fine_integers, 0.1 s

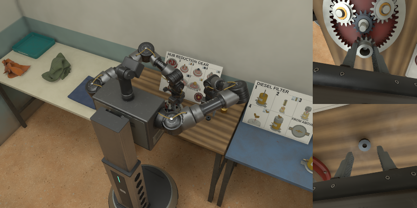R 471 -300 64, 1 0 -100, 10 -99 0, 54. L 387 -99 94, -3 0 -100, 97 -23 -3, 33. Base. Camera -710 -721 1565, 54 39 -75, 52 -85 -6
47127,-29991,6397,31346,1629,81,5429,38701,-9896,9365,-24552,-19360,349,3329,0,0,0

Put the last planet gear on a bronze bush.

47127,-30002,6395,31346,1628,84,5429,38702,-9866,8947,-24647,-19435,103,45,-1,1,-1
